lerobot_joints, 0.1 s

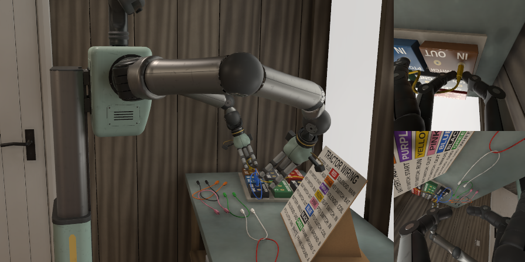R joints 102 61 -115 95 -49 36 -71, 548 -241 232, 0 64 -77, -91 -32 -27, 23, tips 0 -21 129, 23 102 129, 0 19 131, -23 102 129. L joints 75 48 -95 57 -49 9 -6, 695 408 74, 33 -20 -92, 32 94 -9, 7, tips 0 13 144, 23 -90 139, 0 -11 146, -23 -89 139. Torso joints 857. Base. Camera -88 -1427 606, 27 94 -19, 96 -27 1
{"right_j1.pos": 102.0, "right_j2.pos": 60.5, "right_j3.pos": -114.6, "right_j4.pos": 94.8, "right_j5.pos": -49.0, "right_j6.pos": 36.2, "right_j7.pos": -71.4, "right_grip.pos": 18, "right_thumb_x.pos": 0.0, "right_thumb_y.pos": -20.8, "right_thumb_z.pos": 129.4, "right_index_x.pos": 23.0, "right_index_y.pos": 102.4, "right_index_z.pos": 129.3, "right_middle_x.pos": 0.0, "right_middle_y.pos": 19.5, "right_middle_z.pos": 131.0, "right_ring_x.pos": -23.0, "right_ring_y.pos": 102.4, "right_ring_z.pos": 128.9, "left_j1.pos": 75.4, "left_j2.pos": 47.5, "left_j3.pos": -95.4, "left_j4.pos": 56.5, "left_j5.pos": -49.4, "left_j6.pos": 8.6, "left_j7.pos": -6.5, "left_grip.pos": 6, "left_thumb_x.pos": 0.0, "left_thumb_y.pos": 13.3, "left_thumb_z.pos": 143.8, "left_index_x.pos": 23.0, "left_index_y.pos": -89.8, "left_index_z.pos": 138.7, "left_middle_x.pos": 0.0, "left_middle_y.pos": -11.3, "left_middle_z.pos": 145.6, "left_ring_x.pos": -23.0, "left_ring_y.pos": -89.3, "left_ring_z.pos": 139.0, "t1.pos": 856.6, "forward.pos": 0.0, "left.pos": 0.0, "turn_left.pos": 0.0}

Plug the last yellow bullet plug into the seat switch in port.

{"right_j1.pos": 102.1, "right_j2.pos": 60.6, "right_j3.pos": -114.6, "right_j4.pos": 94.9, "right_j5.pos": -49.0, "right_j6.pos": 36.1, "right_j7.pos": -71.4, "right_grip.pos": 18, "right_thumb_x.pos": 0.0, "right_thumb_y.pos": -20.6, "right_thumb_z.pos": 129.4, "right_index_x.pos": 23.0, "right_index_y.pos": 102.6, "right_index_z.pos": 129.7, "right_middle_x.pos": 0.0, "right_middle_y.pos": 19.6, "right_middle_z.pos": 130.9, "right_ring_x.pos": -23.0, "right_ring_y.pos": 102.5, "right_ring_z.pos": 128.9, "left_j1.pos": 75.1, "left_j2.pos": 47.4, "left_j3.pos": -95.5, "left_j4.pos": 56.5, "left_j5.pos": -49.3, "left_j6.pos": 8.6, "left_j7.pos": -6.5, "left_grip.pos": 16, "left_thumb_x.pos": 0.0, "left_thumb_y.pos": 20.3, "left_thumb_z.pos": 144.8, "left_index_x.pos": 23.0, "left_index_y.pos": -101.8, "left_index_z.pos": 129.7, "left_middle_x.pos": 0.0, "left_middle_y.pos": -17.6, "left_middle_z.pos": 146.1, "left_ring_x.pos": -23.0, "left_ring_y.pos": -101.3, "left_ring_z.pos": 130.0, "t1.pos": 856.5, "forward.pos": 0.0, "left.pos": 0.0, "turn_left.pos": 0.0}
